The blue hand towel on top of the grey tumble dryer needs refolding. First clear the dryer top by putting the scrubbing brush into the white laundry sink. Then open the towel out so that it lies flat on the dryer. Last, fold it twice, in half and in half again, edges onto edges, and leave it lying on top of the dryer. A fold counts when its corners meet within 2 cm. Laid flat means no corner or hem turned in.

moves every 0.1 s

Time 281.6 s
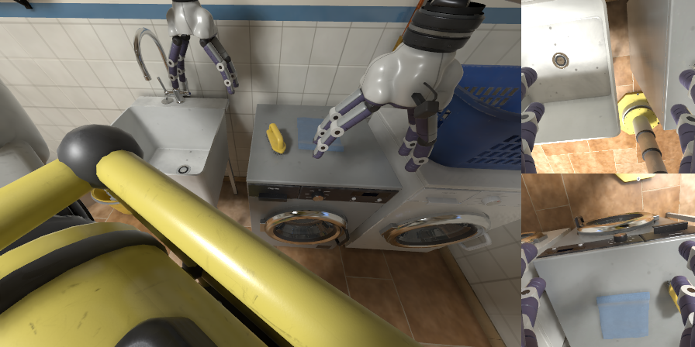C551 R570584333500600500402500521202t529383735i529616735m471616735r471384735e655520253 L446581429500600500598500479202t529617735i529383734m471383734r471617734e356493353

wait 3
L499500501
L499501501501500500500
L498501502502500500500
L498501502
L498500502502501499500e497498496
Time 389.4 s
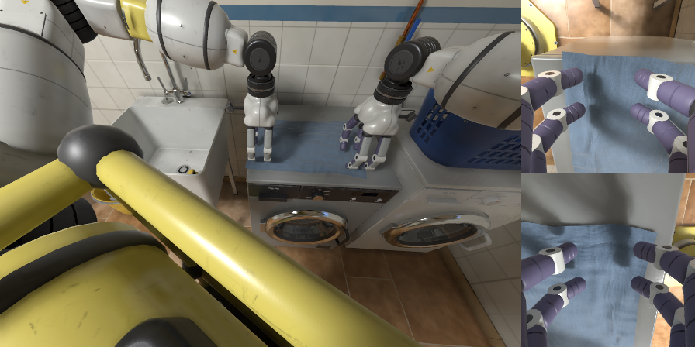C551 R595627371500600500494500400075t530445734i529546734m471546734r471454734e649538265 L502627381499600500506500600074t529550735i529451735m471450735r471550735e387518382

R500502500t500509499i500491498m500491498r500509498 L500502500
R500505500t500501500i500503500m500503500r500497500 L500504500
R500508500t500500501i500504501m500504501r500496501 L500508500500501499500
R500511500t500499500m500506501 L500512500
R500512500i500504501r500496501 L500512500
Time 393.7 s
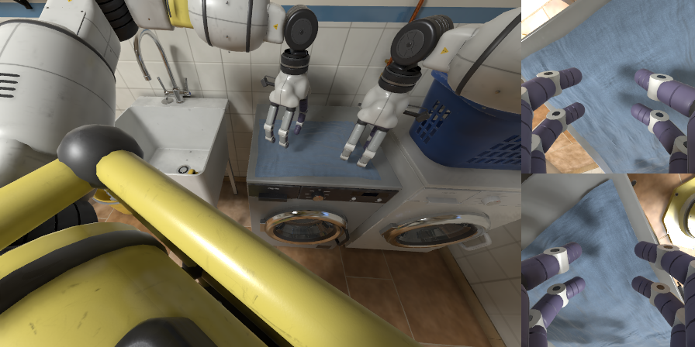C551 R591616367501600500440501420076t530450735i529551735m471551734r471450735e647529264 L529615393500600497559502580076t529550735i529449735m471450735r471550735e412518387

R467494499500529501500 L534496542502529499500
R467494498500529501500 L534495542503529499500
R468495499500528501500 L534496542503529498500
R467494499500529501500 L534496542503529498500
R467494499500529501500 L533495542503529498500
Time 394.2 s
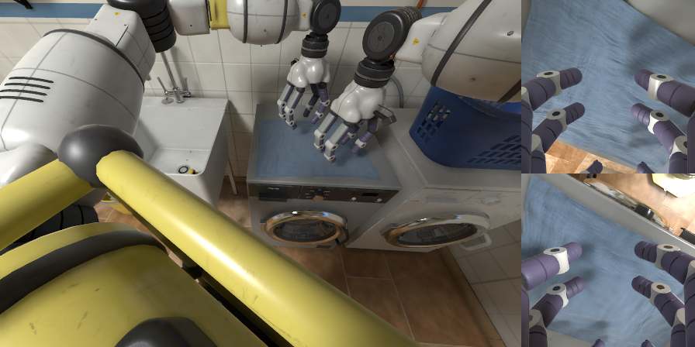C551 R573613366501600500406501465076t530450735i529551735m471551734r471450735e637523269 L547612415499600496593502536076t529550735i529449735m471450735r471550735e434525389

R469494499500526501500 L532496539503527498500e539506496
R473495499501523501500 L528497535504524499500
R479497498501518501500 L523497528504519499500
R487498499500512501500 L515499518504512499500
R492499500500506501500 L508500510504506499500
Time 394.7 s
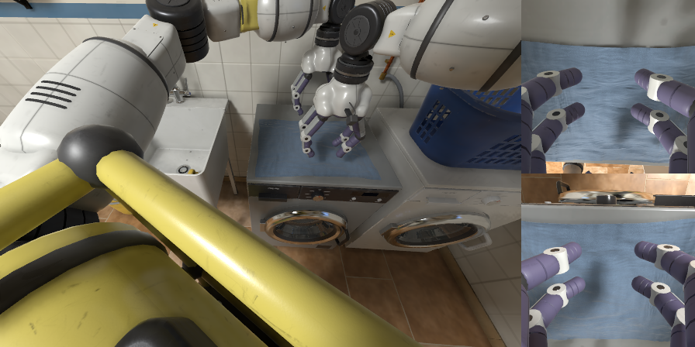C551 R559610366502600500400502505076t530450735i529551735m471551734r471450735e629518272 L560610432499600496600501496075t529551735i529449735m471450735r471550735e454530386

R497499500 L504500504503502499500
R500499500500500501500
R501500500
hold
hold
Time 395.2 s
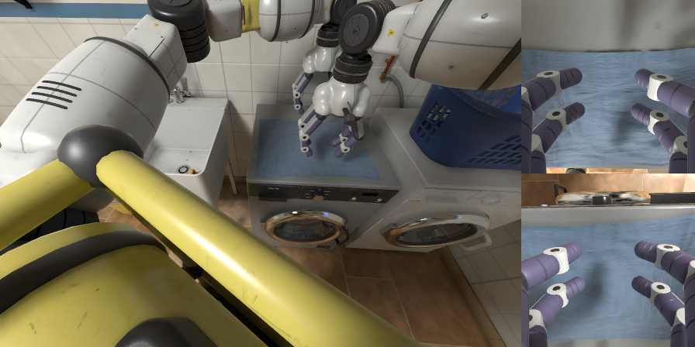C551 R559610365501600500400501507076t530450735i529551735m471551734r471450735e629518272 L561610433500600499600500494075t529551735i529449735m471450735r471550735e454529386

hold
R500504500 L500504500
R500509500 L499509500
R499518500500499500500e501506502 L499518500
R499525500500498500500e502508502 L499525500501499500500
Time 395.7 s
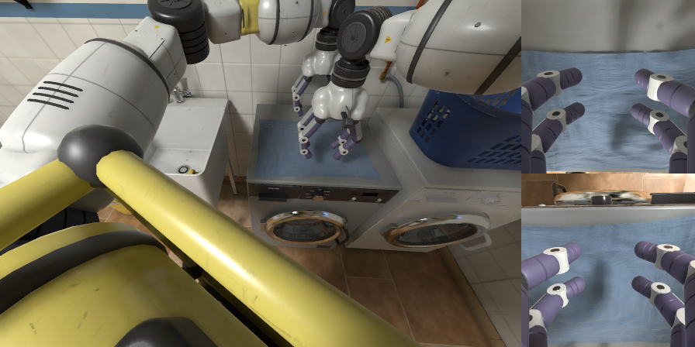C551 R559614366501600500400501506076t530450735i529551735m471551734r471450735e629520273 L561614433500600499600500494075t529551735i529449735m471450735r471550735e453531387

R500531500 L499532500
R500533500501499501500 L499534500501499500500
R500531500501499501500 L499531500
R500523500 L499524500500499499500
R499516499500499500500 L499515500
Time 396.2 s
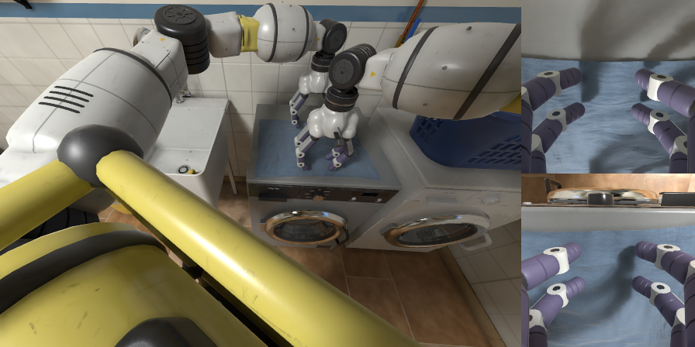C551 R558630365500600500400500504076t530450735i529551735m471551734r471450735e631527274 L561630433500600500600500496075t529551735i529449735m471450735r471550735e452538388

R499510499 L499510500
R501505500
hold
R501501500i500499500
hold
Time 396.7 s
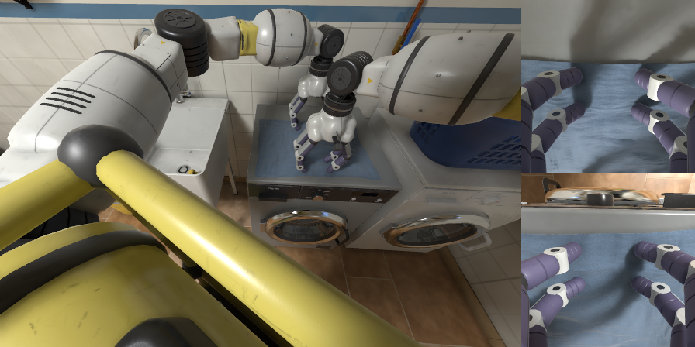C551 R558633365500600500400500503076t530450735i529551735m471551734r471450735e631529275 L561633433500600500600500496075t529551735i529450735m471450735r471550735e451539389

R500501500t500500499 L500501500
R500503500 L500503500
R500504500 L500504501
R501504498i500499500 L500505503
R501504496 L500506505
R500505495 L500506506m500499500
R500505495t500500501 L500506506
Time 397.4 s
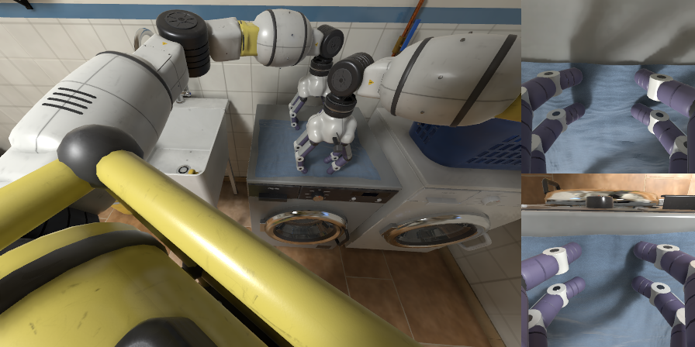C551 R558633364500600500400500503074t530450734i529550734m471551734r471450735e632529274 L561633434500600500600500496075t529550735i529450735m471450734r471550735e452540389

R500505494i500500501 L500506507
R500505494 L500506507i500499500
hold
Ri500501501
R500506499t500499500
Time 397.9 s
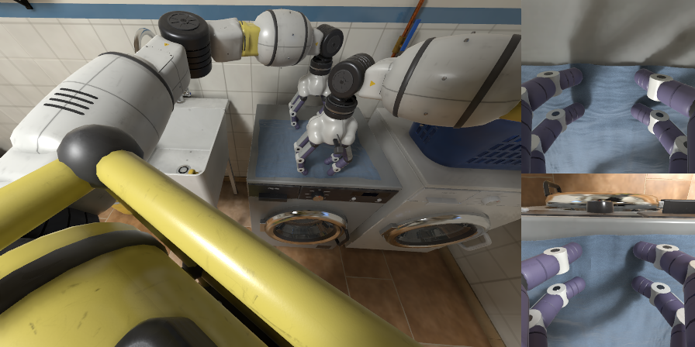C551 R558633363500600500400500503073t529450735i529549734m471551734r471450735e633528274 L561633436500600500600500496075t529550735i529450734m471450734r471550735e453541389

R500506499500500500500i500502501
Rt500505500i500496501m500495500r500505500 Lt500495500i500504501m500504501r500495500
Li500504500
R500505499r500505500 Lt500495500r500495500
Rt500505500i500495500m500495500r500505500 Lt500495500i500505500m500505500r500495500
